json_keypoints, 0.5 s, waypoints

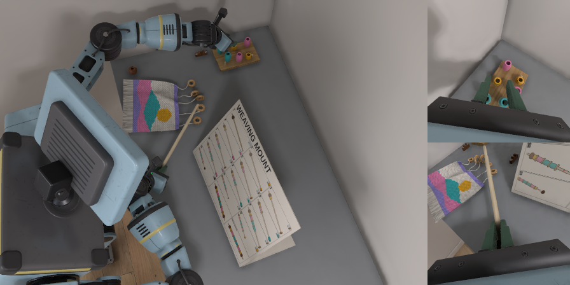R 387 169 47, 44 56 -70, 79 -61 1, 9. L 702 616 88, 59 35 -73, 50 -87 -2, 33. Base. Camera 407 -418 1440, 11 42 -90, 98 -18 3
{"right": {"points": [334.0, 101.1, 130.8, 375.2, 177.8, 47.0, 398.4, 159.9, 47.2]}, "left": {"points": [632.1, 574.4, 175.3, 715.7, 593.0, 87.1, 689.2, 639.4, 88.0]}, "base": [0.0, 0.0, 0.000]}

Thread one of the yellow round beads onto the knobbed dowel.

{"right": {"points": [333.9, 101.0, 130.7, 378.9, 174.9, 47.0, 394.7, 162.7, 47.1]}, "left": {"points": [636.8, 575.4, 162.8, 720.7, 594.1, 74.9, 694.2, 640.6, 75.8]}, "base": [0.2, -0.1, 0.000]}
